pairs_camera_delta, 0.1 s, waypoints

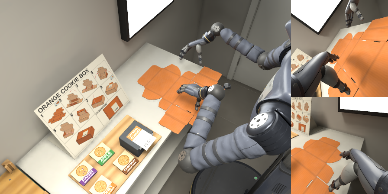R 262 -215 1514, -17 94 31, -92 -27 30, 96, tips 15 -12 123, 21 105 125, 4 106 125, -13 107 122, -28 104 102. L 223 12 1312, -19 58 80, 51 75 -42, 96, tips 15 12 123, 21 -106 124, 4 -107 126, -13 -107 122, -28 -104 102. Base. Camera 1962, -2 -63 -78

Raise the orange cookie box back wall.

R: position x=-18 y=-1 z=+12 rotation rx=-7.2 ry=-2.6 rz=+5.5 thumb thumb_x=+0 thumb_y=+0 thumb_z=+0 index index_x=+0 index_y=+1 index_z=-1 middle middle_x=+0 middle_y=+0 middle_z=+0 | L: position x=+31 y=-9 z=+16 rotation rx=+5.0 ry=-1.5 rz=+4.4 thumb thumb_x=+0 thumb_y=+0 thumb_z=+0 index index_x=+0 index_y=+0 index_z=+0 middle middle_x=+0 middle_y=+0 middle_z=+0 | base forward=+0 left=+0 turn_left=+0.0
